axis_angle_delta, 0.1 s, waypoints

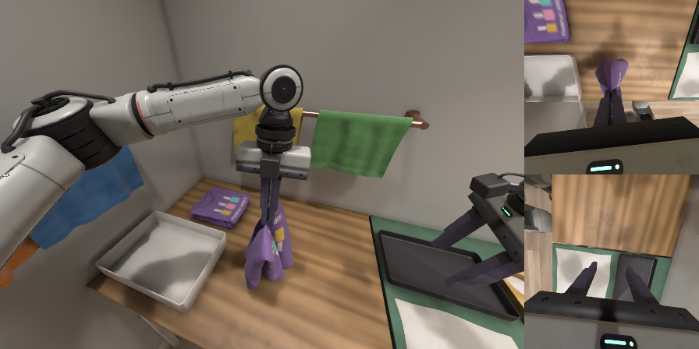R 407 -317 1013, 10 7 -99, 98 -17 9, 69. L 420 49 1053, -14 2 -99, -3 -100 -2, 4. Base. Head 10 35. Camera 157 15 1357, 81 14 -57, 18 -98 0

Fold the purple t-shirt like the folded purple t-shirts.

right position: 0.0 0.0 0.0; rotation: -0.11 -0.30 -0.95 0.1
left position: 0.0 0.0 -0.1; rotation: -0.55 0.03 0.83 0.1; gripper: 0.0
base: 0.0 0.0 0.0
head: 0.1 -0.1
